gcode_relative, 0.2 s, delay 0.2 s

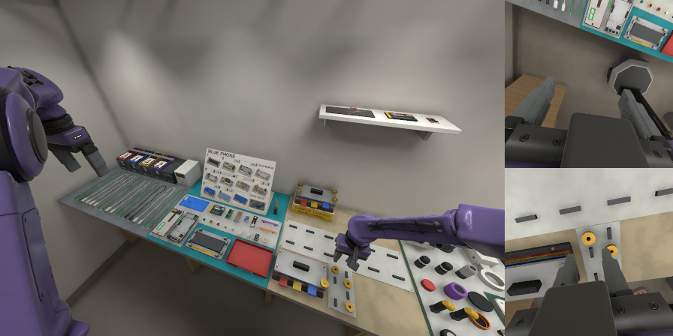R 500 -254 102, 0 0 -100, -13 -99 0, 37. L 416 569 468, 0 0 -100, 0 -100 0, 94. Base. Camera 135 19 765, 78 17 -60, 21 -98 0

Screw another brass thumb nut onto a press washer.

T1 G91 G1 X0.2 Y0.0 Z-8.7
